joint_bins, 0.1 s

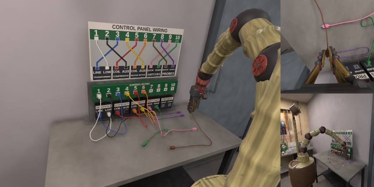R joints 23 28 30 74 5 36 -19, 694 -263 110, 21 -4 -98, 12 99 -1, 13. Torso joints 260. Base. Camera -116 371 612, 87 -28 -40, -27 -96 8

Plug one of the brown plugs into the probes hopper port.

121 134 126 122 129 131 124 0 128 128 128 128
